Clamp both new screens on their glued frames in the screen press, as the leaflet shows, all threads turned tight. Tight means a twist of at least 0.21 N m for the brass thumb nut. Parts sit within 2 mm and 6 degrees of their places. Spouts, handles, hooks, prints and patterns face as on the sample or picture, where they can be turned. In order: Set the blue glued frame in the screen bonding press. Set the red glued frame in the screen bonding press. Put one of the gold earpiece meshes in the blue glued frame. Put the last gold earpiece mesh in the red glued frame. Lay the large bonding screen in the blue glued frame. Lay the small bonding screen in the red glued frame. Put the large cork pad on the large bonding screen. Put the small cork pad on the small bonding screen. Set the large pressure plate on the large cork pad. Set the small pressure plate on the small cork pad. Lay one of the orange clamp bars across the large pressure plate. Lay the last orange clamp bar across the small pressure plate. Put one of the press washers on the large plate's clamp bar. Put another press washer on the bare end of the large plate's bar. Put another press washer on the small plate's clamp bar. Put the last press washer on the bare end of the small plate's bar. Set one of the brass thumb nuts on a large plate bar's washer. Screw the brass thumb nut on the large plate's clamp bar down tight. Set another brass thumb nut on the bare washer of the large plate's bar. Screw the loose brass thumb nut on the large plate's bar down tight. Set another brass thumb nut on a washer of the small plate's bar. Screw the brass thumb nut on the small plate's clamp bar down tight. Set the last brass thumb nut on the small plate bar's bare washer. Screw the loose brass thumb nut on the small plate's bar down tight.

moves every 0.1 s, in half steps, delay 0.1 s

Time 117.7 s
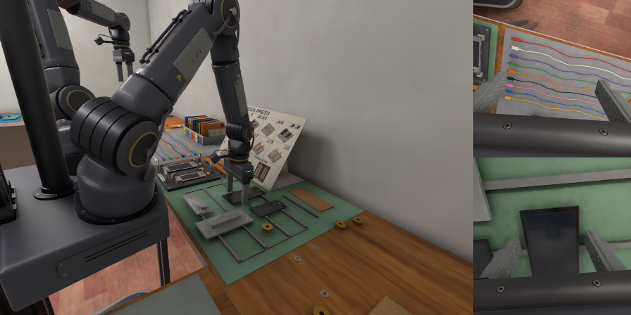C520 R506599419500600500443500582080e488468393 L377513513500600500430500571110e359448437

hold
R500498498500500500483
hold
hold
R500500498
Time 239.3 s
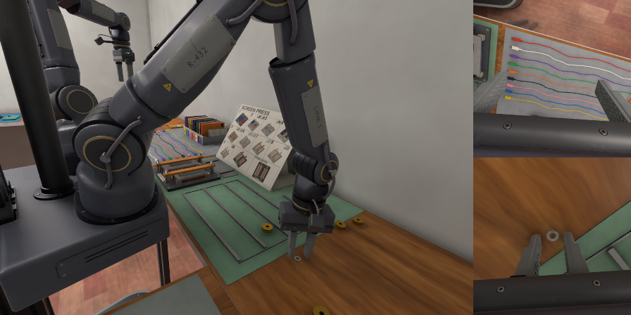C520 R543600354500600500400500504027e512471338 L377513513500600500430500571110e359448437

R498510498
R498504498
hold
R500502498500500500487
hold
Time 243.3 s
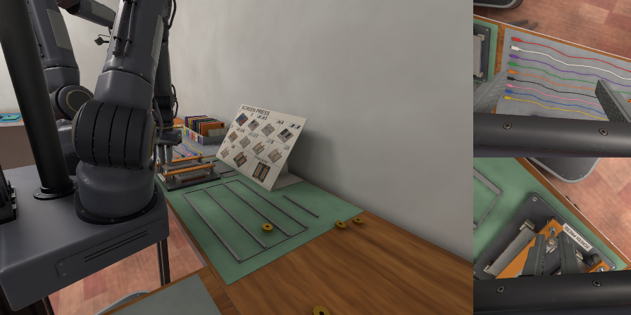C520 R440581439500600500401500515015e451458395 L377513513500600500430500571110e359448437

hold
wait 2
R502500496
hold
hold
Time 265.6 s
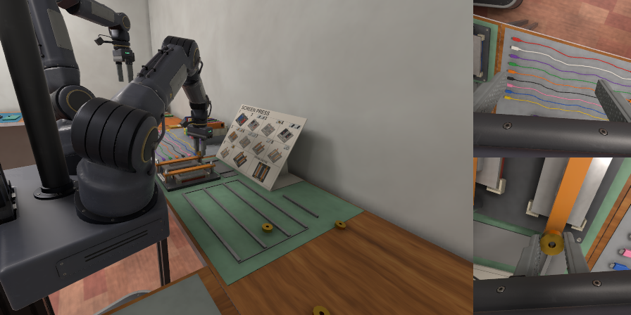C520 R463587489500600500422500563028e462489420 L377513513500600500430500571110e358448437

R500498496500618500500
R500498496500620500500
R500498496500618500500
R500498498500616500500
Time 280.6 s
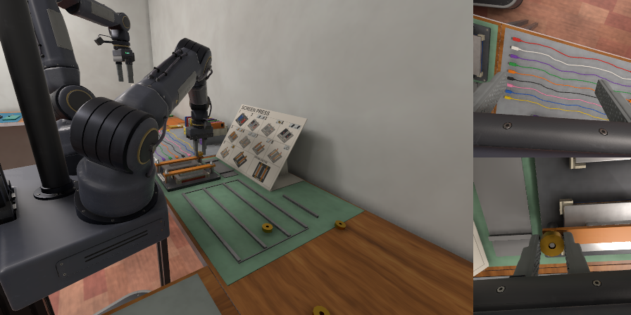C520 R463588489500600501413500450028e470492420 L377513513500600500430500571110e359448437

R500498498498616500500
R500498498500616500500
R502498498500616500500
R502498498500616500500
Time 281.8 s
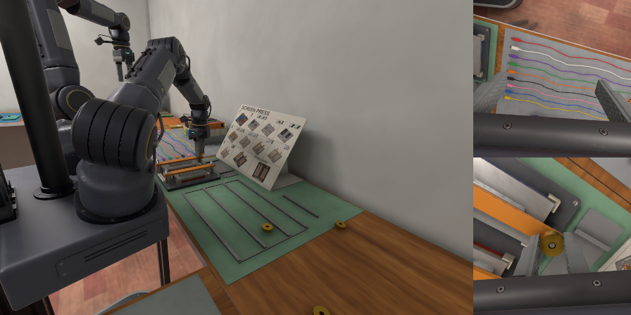C520 R463588489500600500543500590028e451490422 L377513513500600500430500571110e359448437

R502498498498592500500
R502498496498566500511
R502498496500536498500
hold
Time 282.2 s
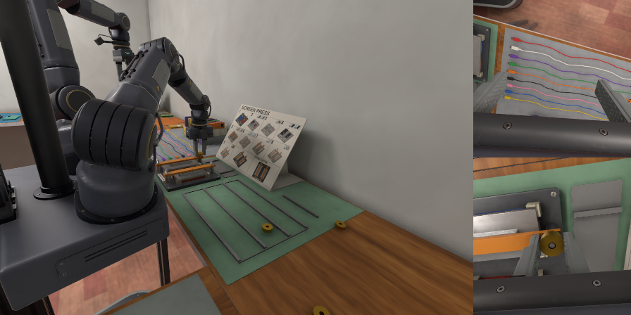C520 R463588489500600500587500550028e446491422 L377513513500600500430500571110e359448437

hold
R500498498500494502500
R500498498500476502500
R500498496500450500500
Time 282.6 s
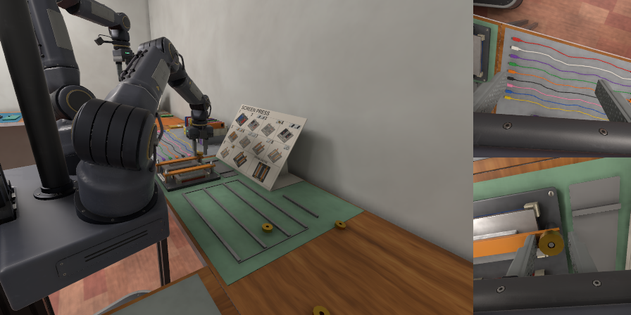C520 R463588489500600500586500551039e446491422 L377513513500600500430500571110e359448437

R498498496500420498500
R498498498500398500500
R500498498500386500500
R502498498500384500500
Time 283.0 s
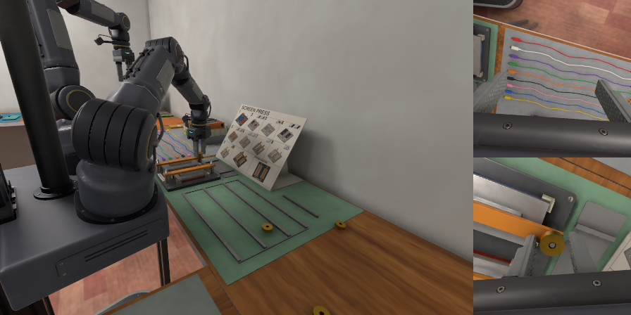C520 R463588489500600500541500591039e450490422 L377513513500600500430500571110e359448437

R500498496500382500500
R500498498500384500500
R500498498500382500500
R500498498500384500500
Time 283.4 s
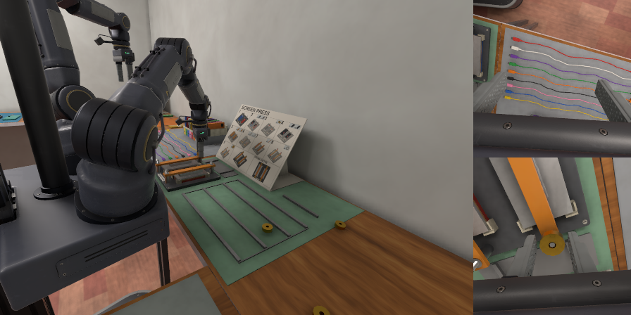C520 R463588489500600500456500590039e457490421 L377513513500600500430500571110e359448437

R500498496500384500500
R500500496500382500500
R500500498500386500500
R502498498500384500500
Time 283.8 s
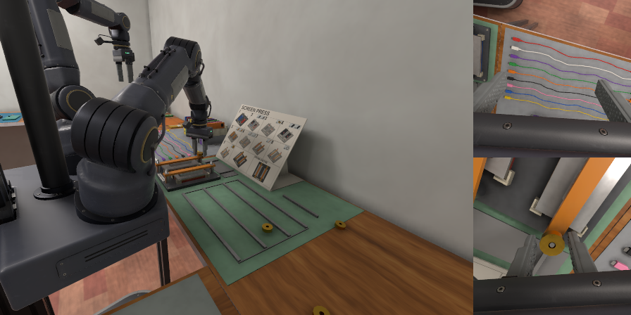C520 R463588489500600500404500526039e463490420 L377513513500600500430500571110e359448437

R500498498500384500500
R500498496500384500500
R500500496500382500500
R500498496500382500500
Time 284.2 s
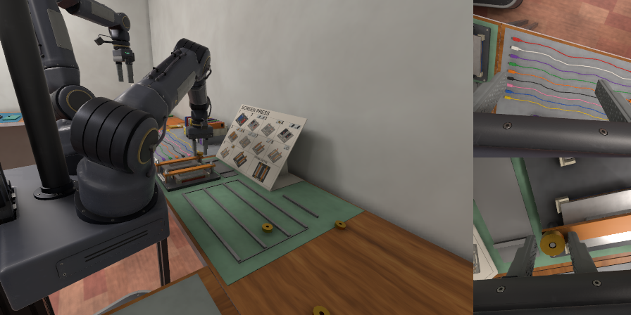C520 R463588489500600500416500445039e469492420 L377513513500600500430500571110e359448437

R500498498500382500500
R500498498500382500500
R500500498500386500500
R500500496500388500500
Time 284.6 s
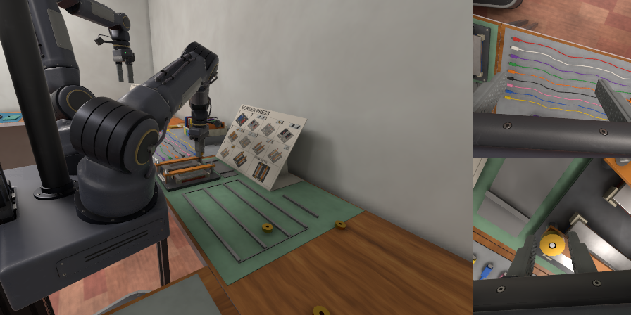C520 R463588489500600500487500401039e475494419 L377513513500600500430500571110e359448437

R500498496500406500500
R500498498500432500485
R500498498500464500500
R500498498500486500500
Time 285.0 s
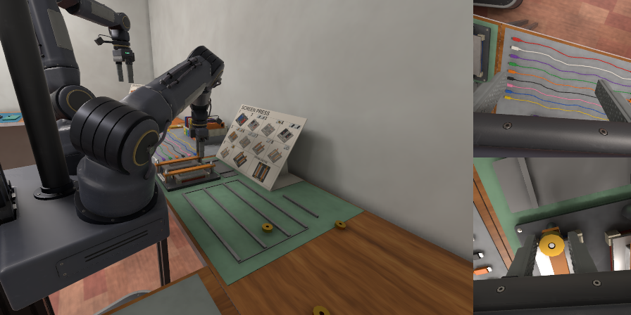C520 R463588489500600500546500411039e478496419 L377513513500600500430500571110e359448437

hold
hold
R500498496502500500493
hold
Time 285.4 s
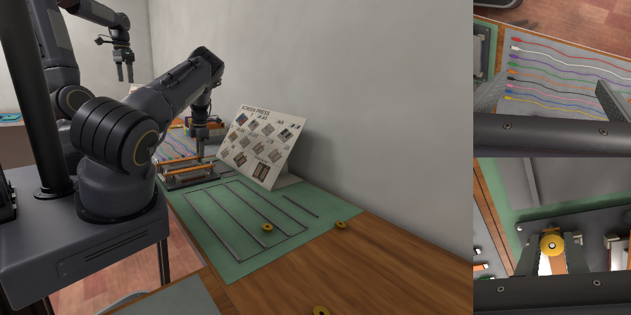C520 R463588489500600500549500413028e479497419 L377513513500600500430500571110e359448437

hold
R500498496500524502504
R500498496500550502500
R500498496500578500500
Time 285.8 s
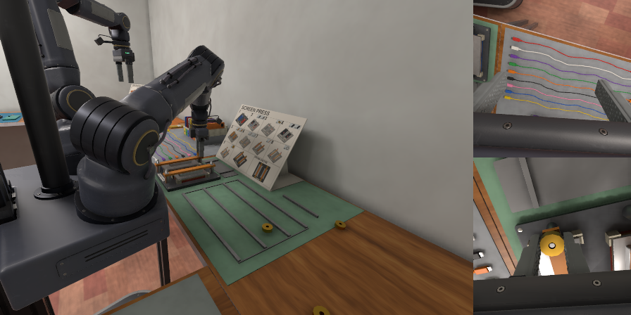C520 R463588489500600500539500408028e478496419 L377513513500600500430500571110e358448437

R500498498500598500500
R500498498500610500500
R500498498500612500500
R500498498500610500500
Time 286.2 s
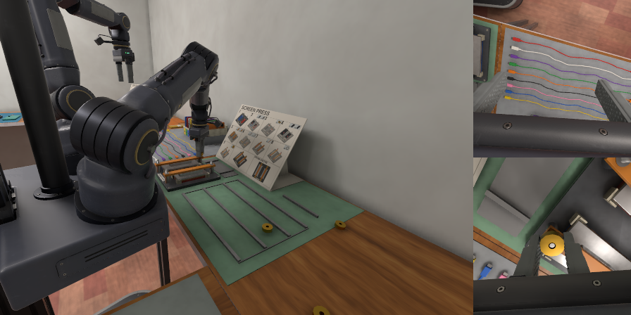C520 R463588489500600500468500405028e475494419 L377513513500600500430500571110e358448437

R500498498500610500500
R500498498500612500500
R500498498500612500500
R500498498500614500500
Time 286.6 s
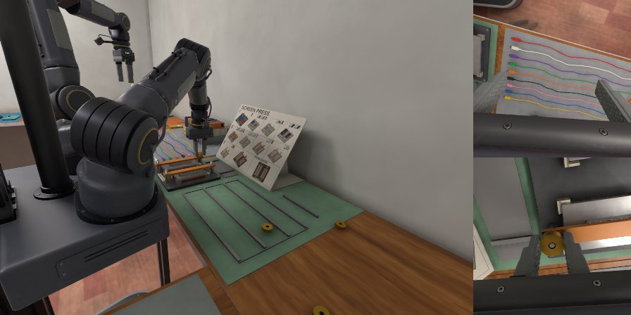C520 R463588489500600500409500458028e469492420 L377513513500600500430500571110e359448437

R500498498500612500500
R500498498500610500500
R502498498500608500500
R502498498500588500500
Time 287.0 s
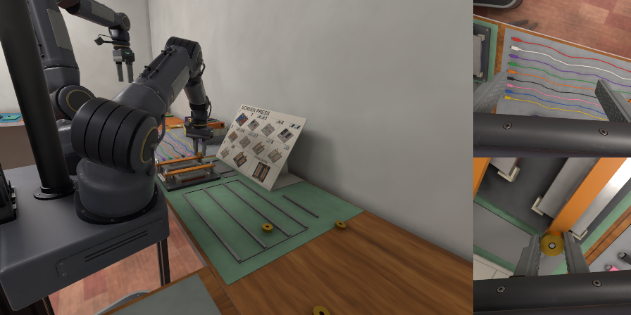C520 R463588489500600500407500538028e464490420 L377513513500600500430500571110e359448437

R502498498500568500500
R502498498500556500500
R502498498500556500500
R502498498500554500500
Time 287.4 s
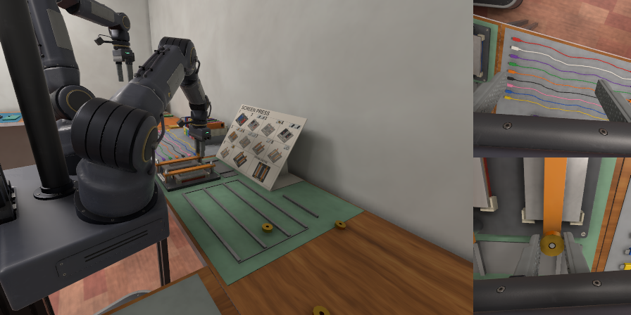C520 R463588489500600500437500578028e459490421 L377513513500600500430500571110e359448437

R502498498500554500500
R502496498500554500500
R502496498500554500500
R502496498500554500500
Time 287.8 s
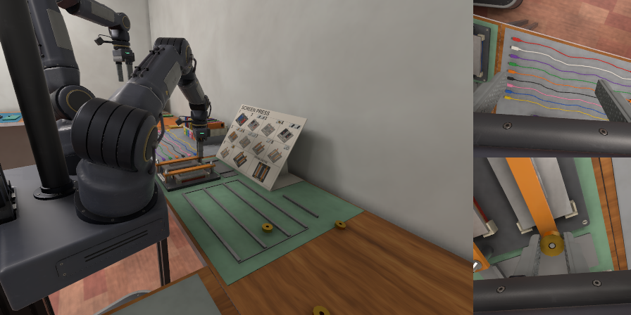C520 R463588489500600500473500596028e456490421 L377513513500600500430500571110e359448437

R502496498500554500500
R502496498500554500500
R502496498500552500500
R500498498500492500500
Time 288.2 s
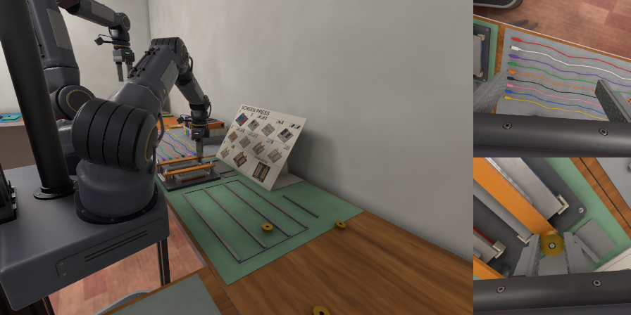C520 R463588489500600500511500599028e453490421 L377513513500600500430500571110e359448437

hold
hold
hold
hold
R500498498500510500500
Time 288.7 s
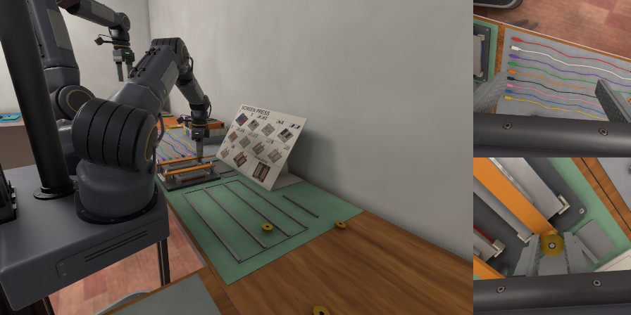C520 R463588489500600500504500600028e454490421 L377513513500600500430500571110e359448437

R500498498500520500500
R500498498502518500500
hold
hold
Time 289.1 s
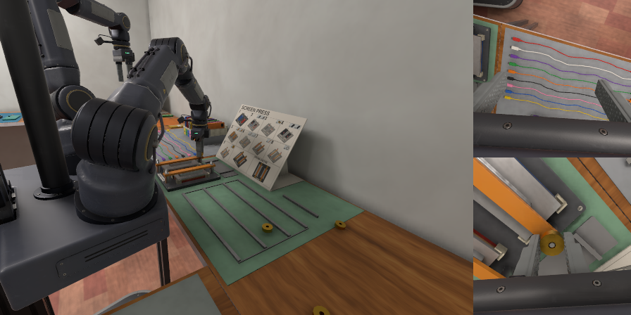C520 R463588489500600500513500599028e453490421 L377513513500600500430500571110e359448437

R500498498500502500513
hold
hold
hold
hold
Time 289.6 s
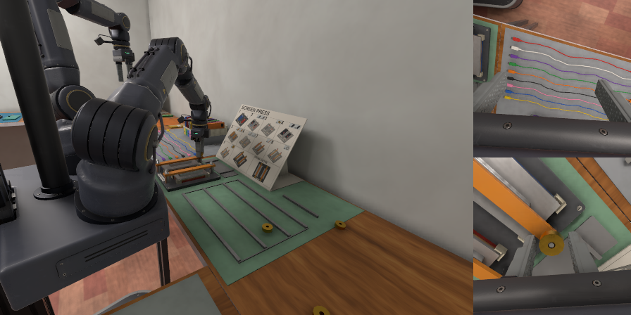C520 R463588489500600500513500599041e453490421 L377513513500600500430500571110e359448437

hold
R500486496
R502472494
R513458485500496500503
R531456470500490500500
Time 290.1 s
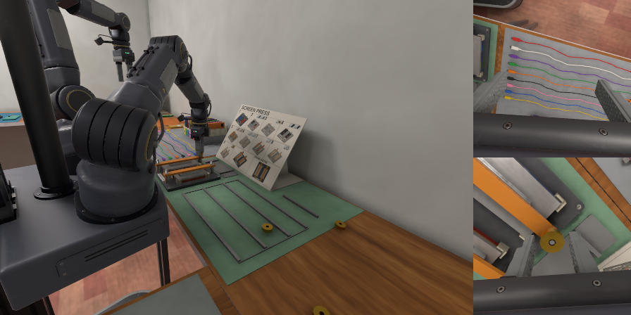C520 R463585489500600500514500599041e453488421 L377513513500600500430500571110e359448437

R556472451500482500500
R575492436500474500500
R586504425500468500500
R594506419500460500500
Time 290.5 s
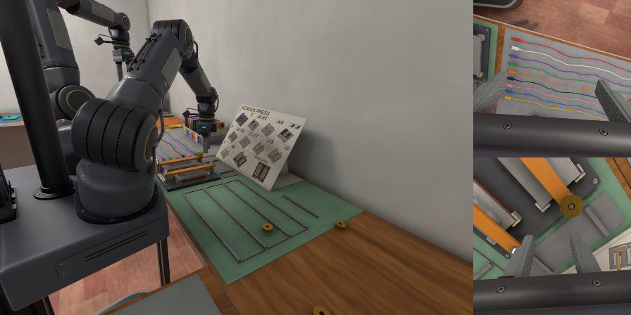C520 R474580480500600500501500600044e460479414 L377513513500600500430500571110e359448437

R596506417500456500500
R596504417500452500500
R594504419500448498500
R594506419500446498500
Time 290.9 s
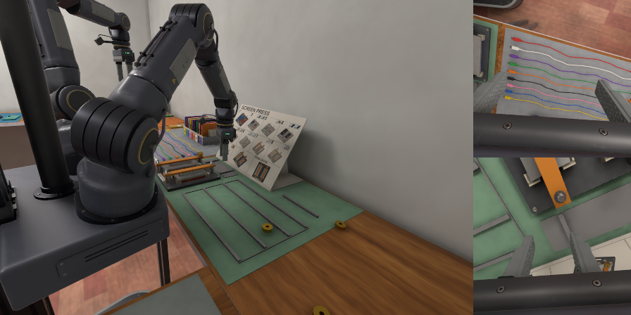C520 R494581463499600501470499595044e475472405 L377513513500600500430500571110e359448437

R594506417500444500500
R594506417500442500500
R594506419498440500500
R594506419498440498500
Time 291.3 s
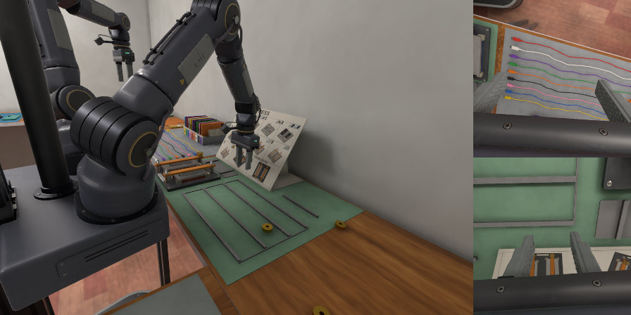C520 R514583445500600501434499575044e490470393 L377513513500600500430500571110e359448437

R598506417500440498500
R594506419500442500500
R596506419500442500500
R596506419500442500500
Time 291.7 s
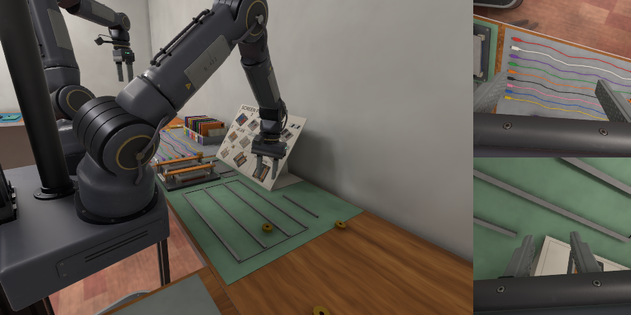C520 R534584428500600500408500540044e504472380 L377513513500600500430500571110e359448437

R594506419500444500500
R594506419500448498500
R596506417500450498500
R594506419502454500500
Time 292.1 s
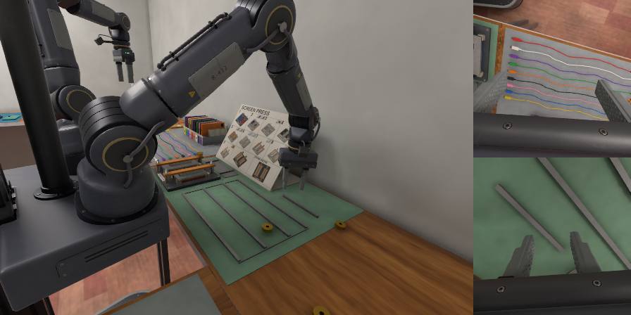C520 R554586411500600500400500500044e514476367 L377513513500600500430500571110e359448437

R592506421500458500500
R590508423500464500500
R575516436500472500500
R556524451500482498500
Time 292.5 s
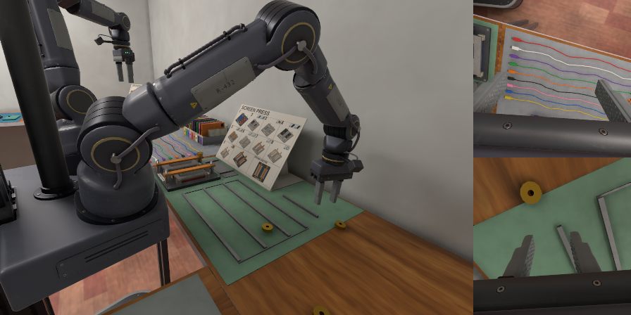C520 R574588394500600500405500470044e522484356 L377513513500600500430500571110e359448437

R533530470500490498500
R511528489
R502516498
hold
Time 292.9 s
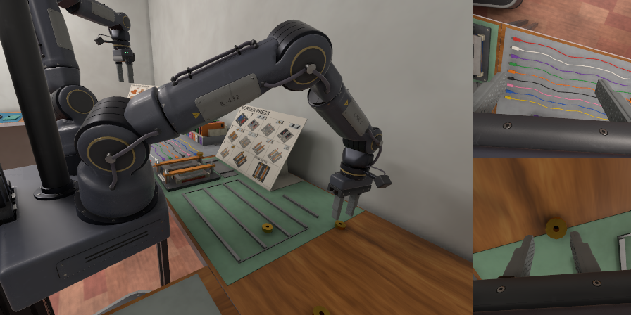C520 R582594387500600500408500461044e526492353 L377513513500600500430500571110e359448437

hold
hold
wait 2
R498498500500498500500
hold
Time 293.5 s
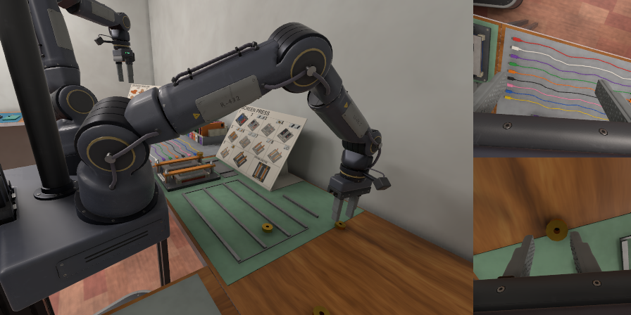C520 R582594387500600500408500462044e526492353 L377513513500600500430500571110e359448437

hold
R498498500
hold
R498500498
R496506496500502500500
R494512492500504500500
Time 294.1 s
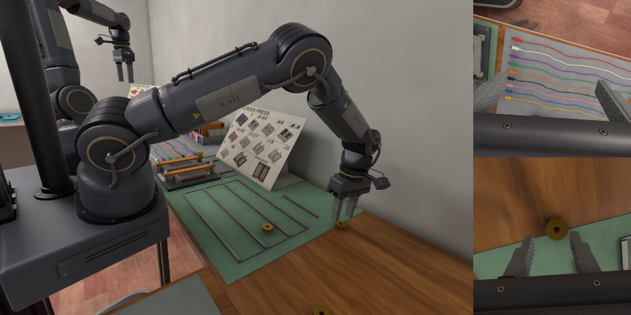C520 R582595387500600500408500461044e526492353 L377513513500600500430500571110e359448437

R493520490
R493526490
R496524494
R498516496
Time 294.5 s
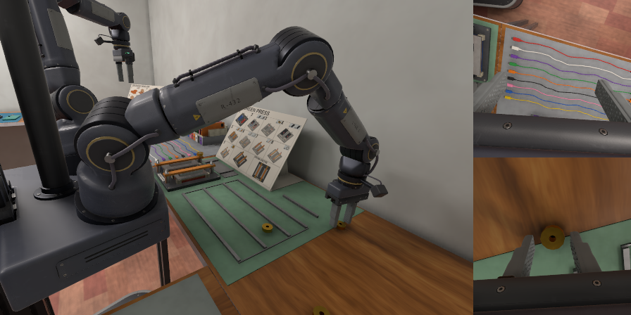C520 R581599386500600500407500462044e527493353 L377513513500600500430500571110e359448437

hold
hold
R498498500500500500479
hold
hold
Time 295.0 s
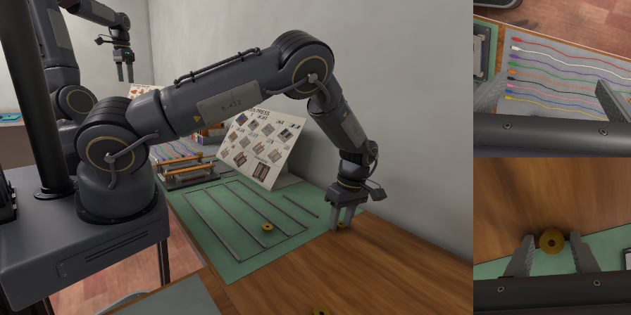C520 R581601385500600500407500462044e528495353 L377513513500600500430500571110e359448437

hold
hold
hold
hold
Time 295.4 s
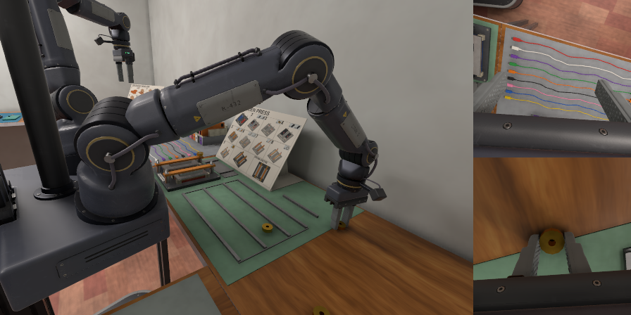C520 R581601386500600500407500462029e528495353 L377513513500600500430500571110e359448437

hold
R496486500500500498490
R486476505500496498500
R463470516500490500500
R435472529500480500500
R410480543500470500500
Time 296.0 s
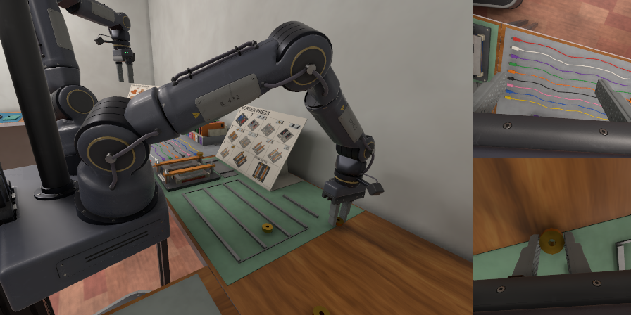C520 R578597387500600500409500459029e526490353 L377513513500600500430500571110e359448437

R394490549500462500500
R390496550500456502500
R387498552500450502500
R389498552500446500500
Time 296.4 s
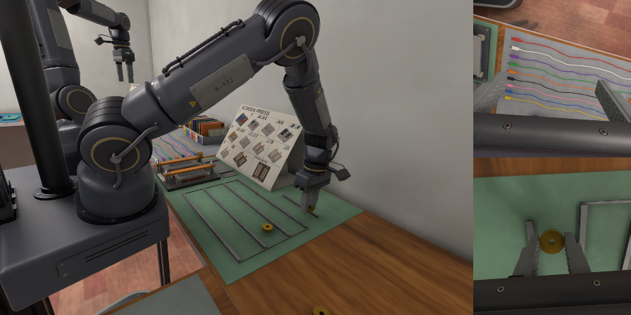C520 R557595397500600500423500437029e520481356 L377513513500600500430500571110e359448437

R389498552500442500500
R388498550500440502500
R389500552500436502500
R389500552500434500500
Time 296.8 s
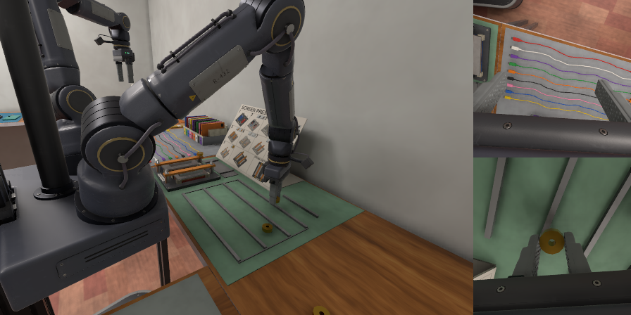C520 R533595409500600500456500410029e515476362 L377513513500600500430500571110e359448437

R388498550500432500500
R387498552500430500500
R388498550500432500500
R389494552500430502500
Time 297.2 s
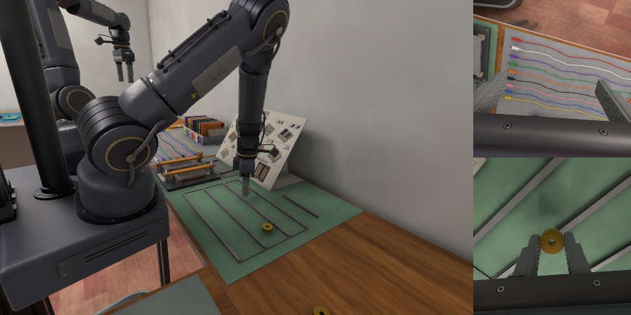C520 R510595420501600500504500400029e510474372 L377513513500600500430500571110e359448437

R390488550500432502500
R390476550500432502500
R394464548502436500500
R398452545502440500500
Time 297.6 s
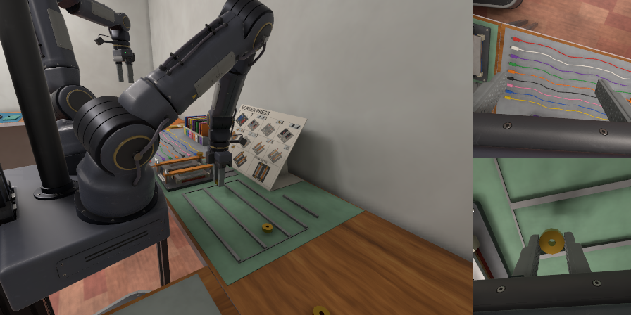C520 R486592432500600499553499415029e505475383 L377513513500600500430500571110e359448437

R400444545500442500500
R402448545500446502500
R398456547500446502500
R394472548500446500500
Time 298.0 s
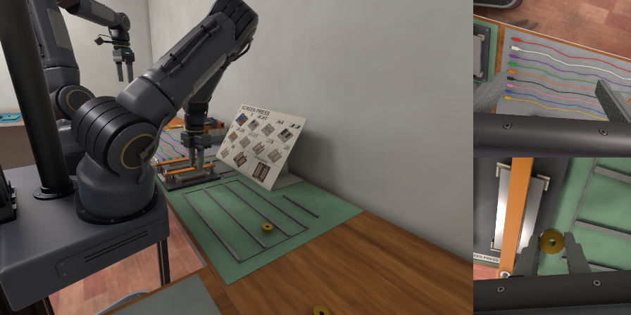C520 R465582442500600500584500446029e497474391 L377513513500600500430500571110e359448437

R390486550500448500500
R390494550500452500500
R392498550500456500500
R404504543502464502500
